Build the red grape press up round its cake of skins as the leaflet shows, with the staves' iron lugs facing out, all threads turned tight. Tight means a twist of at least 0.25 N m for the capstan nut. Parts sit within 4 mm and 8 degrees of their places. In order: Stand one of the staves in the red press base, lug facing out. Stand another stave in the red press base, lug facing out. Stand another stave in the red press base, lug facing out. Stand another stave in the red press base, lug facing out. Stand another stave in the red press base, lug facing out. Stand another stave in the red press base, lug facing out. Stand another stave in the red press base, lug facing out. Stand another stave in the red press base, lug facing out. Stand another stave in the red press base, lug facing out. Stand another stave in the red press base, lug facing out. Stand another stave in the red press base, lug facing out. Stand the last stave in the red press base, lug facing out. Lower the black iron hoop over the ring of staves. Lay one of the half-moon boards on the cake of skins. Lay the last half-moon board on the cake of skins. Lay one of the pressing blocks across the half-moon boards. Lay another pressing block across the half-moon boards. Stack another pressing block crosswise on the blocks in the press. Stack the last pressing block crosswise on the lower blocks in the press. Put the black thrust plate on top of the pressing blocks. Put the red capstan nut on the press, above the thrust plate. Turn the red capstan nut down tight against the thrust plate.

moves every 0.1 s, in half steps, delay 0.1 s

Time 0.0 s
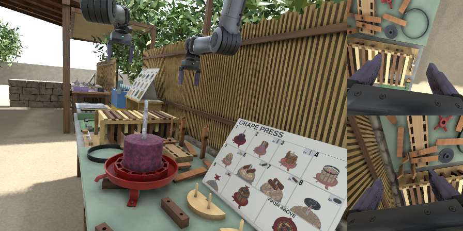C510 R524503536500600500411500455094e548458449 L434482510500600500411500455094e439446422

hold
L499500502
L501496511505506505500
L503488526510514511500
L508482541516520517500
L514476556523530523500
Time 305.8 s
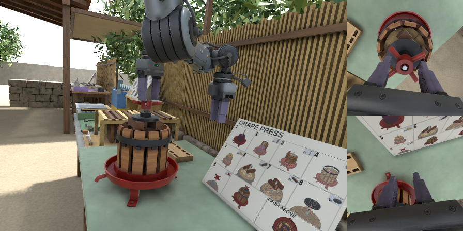C510 R544530423500600500534500406034e498476358 L482517427501600499446500416057e497404486

L518500489
hold
hold
hold
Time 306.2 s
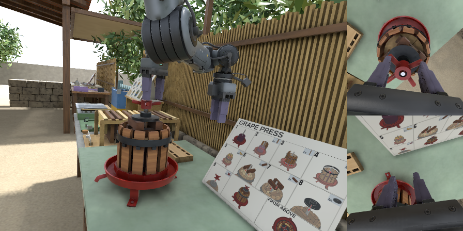C510 R544530423500600500534500406034e498476358 L486516425501600499446500416057e498403484

R506498479500500500540
R511494455500500500540
R517492428500500500540
R522490411500500500540e485504431
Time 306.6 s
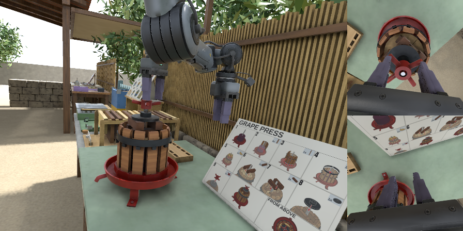C510 R546529417500600500534500406034e499477354 L486516425501600499446500416057e498403484

R524488403500500500540e477502429
R522488402500500500540
R524490403500500500538
R523490407
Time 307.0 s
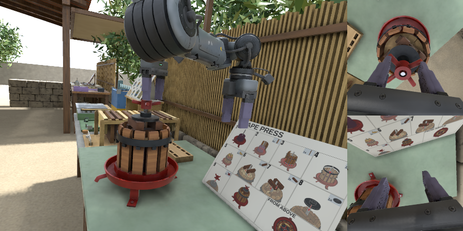C510 R551526395500600500534500406074e495477339 L486516425501600499446500416057e498403484

R517492428
R512494453
R506498479
hold
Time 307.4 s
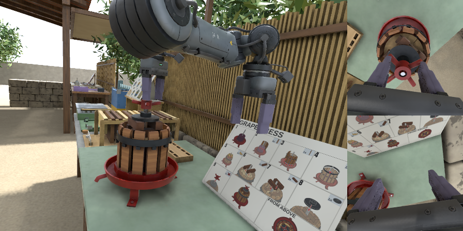C510 R554525382500600500534500406093e492476330 L486516424501600499446500416057e498403484

hold
hold
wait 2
L500498500500500500460
L500498500500500500460
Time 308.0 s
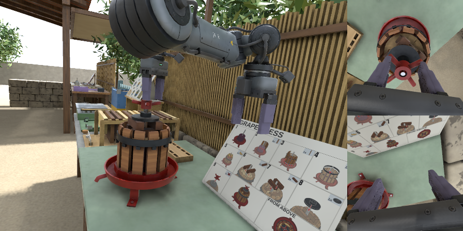C510 R554525381500600500534500406093e492476330 L486516425501600499446500416057e498403484

L500500500500500500460
hold
L500500500500500500460
L500500500500500500465
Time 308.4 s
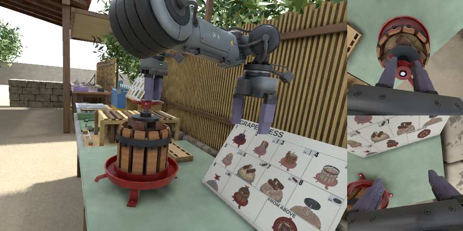C510 R554525381500600500534500406093e492476330 L486516425501600499446500416028e498403484

hold
hold
hold
hold
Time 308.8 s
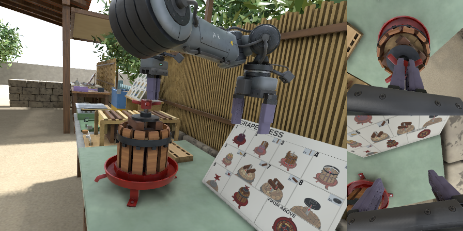C510 R554525381500600500534500406093e492476330 L486516425501600499446500416002e498403484

hold
hold
L507512498
L518530489
L516532480502500501500e501536484
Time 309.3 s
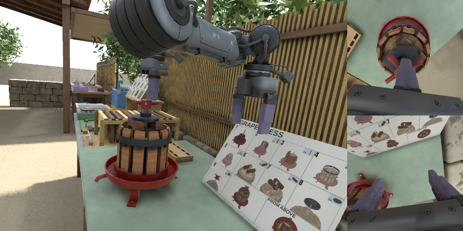C510 R554525381500600500534500406093e492476330 L486517424501600499446500416000e498404484

L511532470e496552484
L493532458497498495500e496556486
L502500492500500500510e500500500
L503500490498500501505e500492506
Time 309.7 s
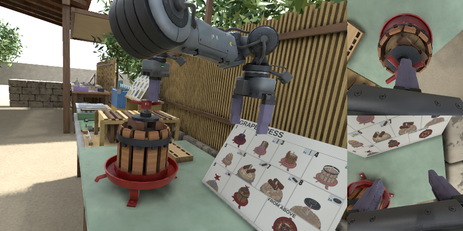C510 R554525383500600501534501406093e492476331 L486517424498600505445503416000e498408481

R500500500 L503502505e498500508
hold
hold
hold
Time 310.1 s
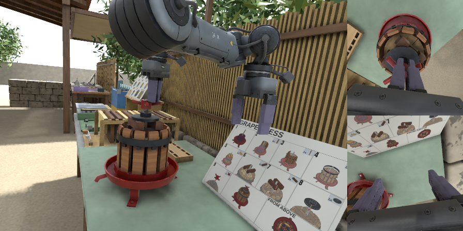C510 R554525381500600500534500406093e492476330 L487517423497600504445502416008e498408481

L502500499498500499500
L511496497495498496500
L520494495493496494500
L516498496495496496500
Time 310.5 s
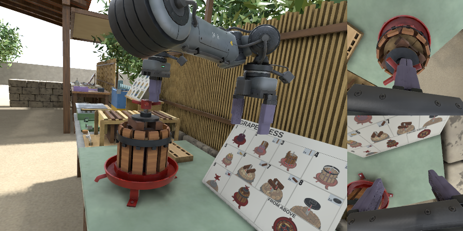C510 R554525381500600500534500406093e492476331 L488517423499600502446501416000e498407482

L505506497
L500520500
L499528498
L491520489500502500500
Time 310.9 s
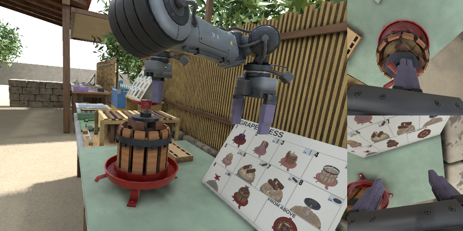C510 R554525381500600500534500406093e492476331 L490519422500600500447500415000e497408484

L480508482500504500500
L465500477
L449500481e498528487
L435502494e488542507
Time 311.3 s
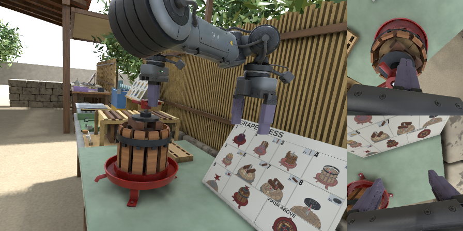C510 R554525381500600500534500406093e492476331 L485521419500600500446500416000e498412480

L433502516e484536520
L442502541e484514535
L461502562e482494553
L489502572
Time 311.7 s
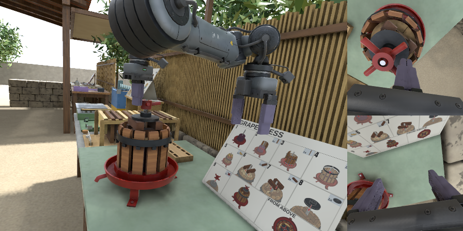C510 R554525381500600500534500406093e492476331 L472522422500600500446500416000e495418484

L515502571
L540500555
L561500541
L571502512
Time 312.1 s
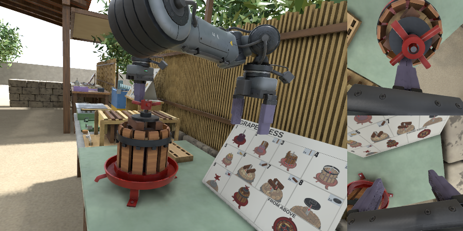C510 R554525381500600500534500406093e492476331 L474522436500600499446500416000e490413498

L570500487
L560500459
L542500441501498498500
L514500429
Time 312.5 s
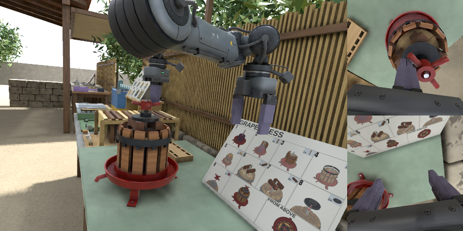C510 R554525381500600500534500406093e492476331 L488522434500600500446500416000e492411496

L488502428
L461502441
L440502457e509518461
L429502486
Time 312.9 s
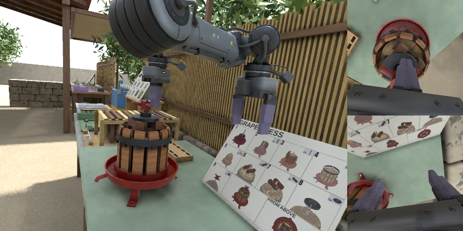C510 R554525381500600500534500406093e492476331 L487522420500600500446500416000e496416483

L430502513
L441502539
L458502559
L484500570
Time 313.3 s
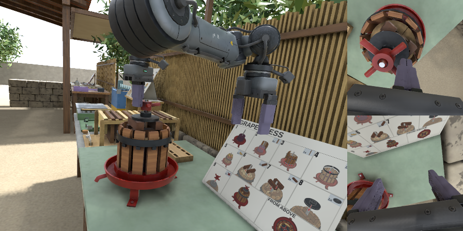C510 R554525381500600500534500406093e492476331 L472523421501600500446500416000e495418483

L510500572e466488582
L539502559500498500500e461494578
L554502545e472488554
L539500524
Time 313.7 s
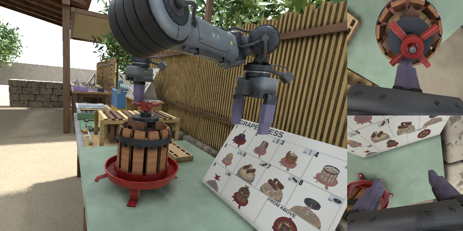C510 R554525381500600500534500406093e492476331 L474523436501600500447500415000e488416499

L514500508500500500500
hold
hold
hold
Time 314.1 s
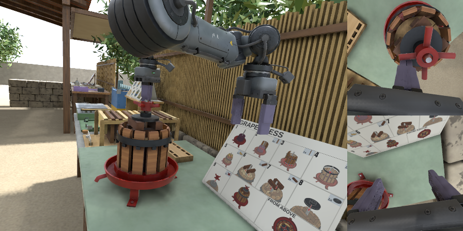C510 R554525381500600500534500406093e491476331 L479523439500600499447500415000e486415503

hold
L498500499
hold
L498500499
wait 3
L531500492
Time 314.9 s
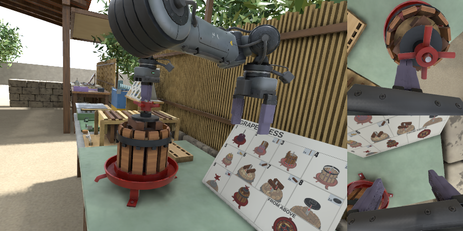C510 R554525381500600500534500406093e492476331 L478523439500600500447500415000e486415503

L561502482
L563500462
L545500444
L516502430
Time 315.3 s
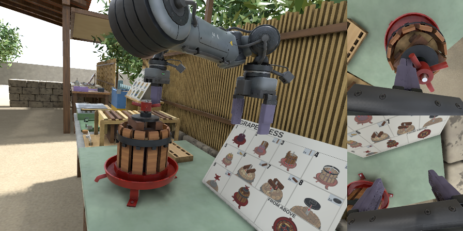C510 R554525381500600500534500406093e492476331 L489523433500600500447500415000e490415498

L492500429
L464500439
L444502457
L432502482
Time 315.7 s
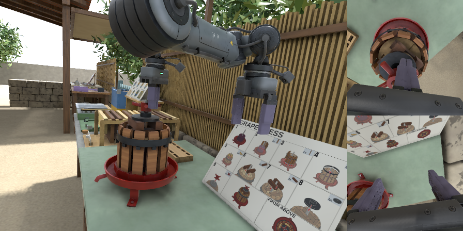C510 R554525381500600500534500406093e492476331 L487523420500600500447500415000e494419485

L429502508
L437502536e491504524
L454502557
L482500570
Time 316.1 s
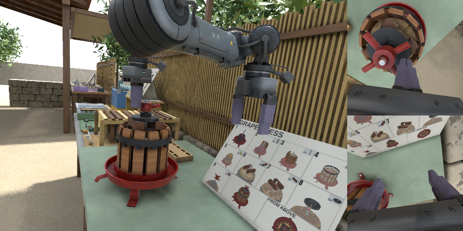C510 R554525381500600500534500406093e492476331 L472524421501600499447500415000e493422485

L506502573
L534502562
L553502547
L569500520
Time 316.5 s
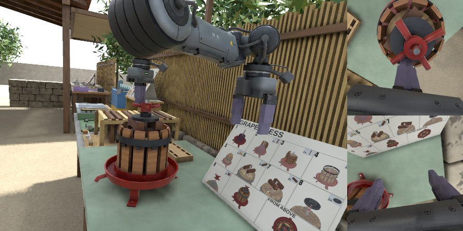C510 R554525381500600500534500406093e492476331 L473524436501600499447500415000e488418499

L573500494
L564500467
L549500446
L520500431
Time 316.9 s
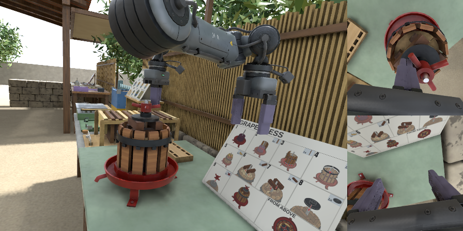C510 R554525381500600500534500406093e492476330 L489524434500600500447500415000e489415498

L494500427
L468502439e518516445
L446502451
L431502478
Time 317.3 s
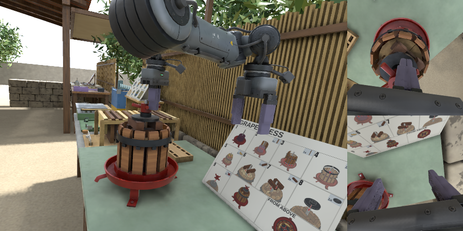C510 R554525381500600500534500406093e492476331 L486524420500600500447500415000e494418485

L428502504
L438502534
L451502554
L477502566
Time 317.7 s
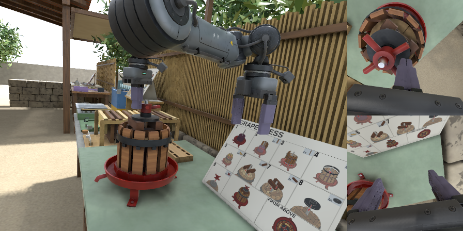C510 R554525381500600500534500406093e492476331 L472525422501600499447500415000e493422484

L501500569
L522500561e470484566
L535500546e469494558
L534500527e477500535
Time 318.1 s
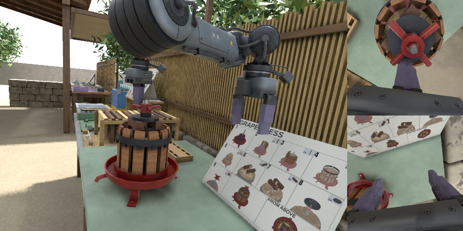C510 R554525381500600500534500406093e492476331 L473525436500600499447500415000e488419499

L527502516e492496514
L517502507e499496504
hold
hold
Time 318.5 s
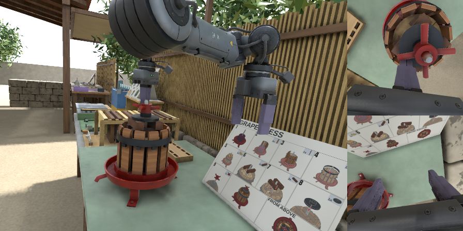C510 R554525381500600500534500406093e492476330 L477525439500600499447500415000e485419504

hold
L508498500
L516498501
L521498500
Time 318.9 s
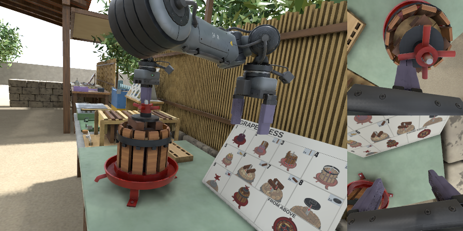C510 R554525381500600500534500406093e492476330 L479525439500600500447500415000e485418504

L521500500
L520500497
L520500495
L521500494
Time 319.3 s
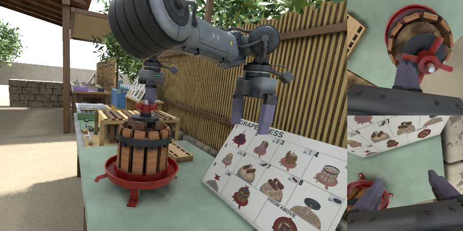C510 R554525381500600500534500406093e492476330 L482525439500600500447500415000e485418503

L523498492
hold
L518498495
hold
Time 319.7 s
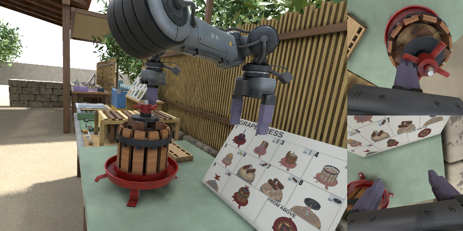C510 R554525381500600500534500406093e492476330 L484525438498600500446499416001e486417502

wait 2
L504500499
L494498505
L486498506
L480494505
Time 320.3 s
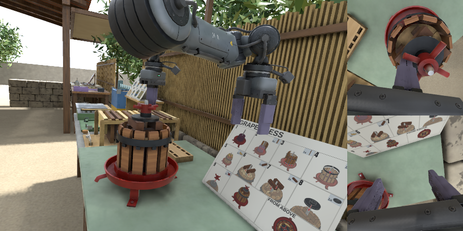C510 R554525381500600500534500406093e492476330 L483525438500600500447500415000e486417503

L485478502
L496462501
L499454502
L500454500
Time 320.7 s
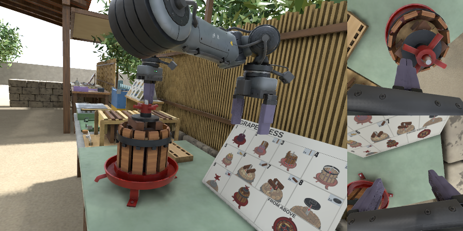C510 R554525381500600500534500406093e492476330 L481520439501600499447500415000e486415504

L498472499
hold
L500500500
hold
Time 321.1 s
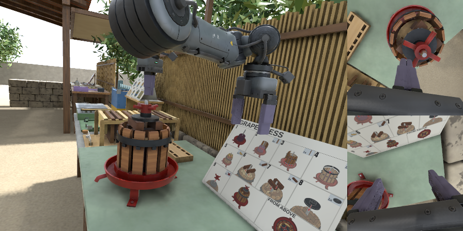C510 R554525381500600500534500406093e492476330 L480514439501600499447500415000e486411505

hold
hold
L495498517500500500540
L488496540500500500540
L483494566500500500540
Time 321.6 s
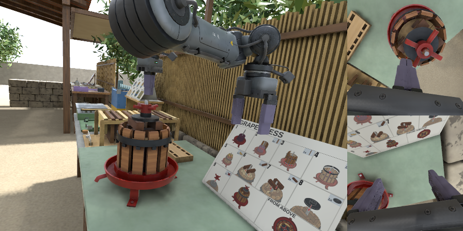C510 R554525381500600500534500406093e492476330 L480513442501600499447500415000e485410506

L478492583500500500540e437470573
L474492588500500500540e416480582
L476492589500500500540e392498585
L474494588500500500540e375508578
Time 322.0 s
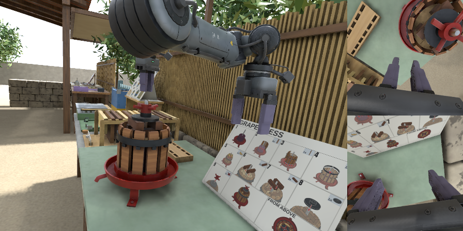C510 R554525381500600500534500406093e492476331 L475512460501600500447500415034e471406522

L474494590500500500540e378494562
L474494590500500500540e377488550
L477492585500500500540e376494539
L483494566
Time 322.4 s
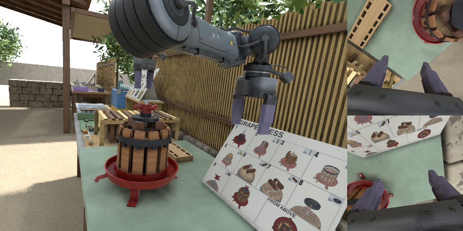C510 R554525381500600500534500406093e492476331 L469510480501600499447500415075e443405537

L489498545
L496500522
hold
hold
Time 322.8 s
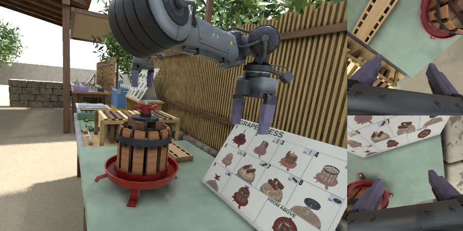C510 R554525381500600500534500406093e492476331 L467510488501600499447500415094e429404541

hold
hold
hold
hold
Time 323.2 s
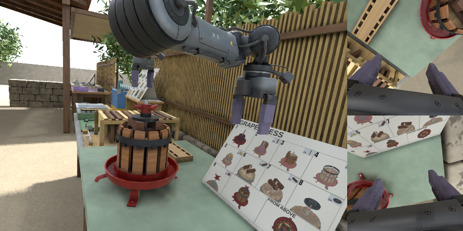C510 R554525381500600500534500406093e492476331 L467510488501600499447500415094e429404541

hold
hold
hold
hold
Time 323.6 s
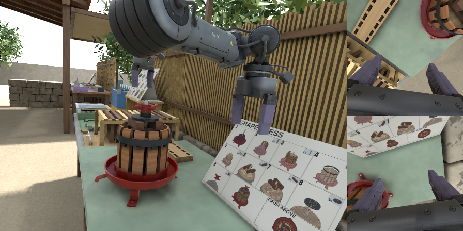C510 R554525381500600500534500406093e492476331 L467510488501600499447500415094e429404541

done
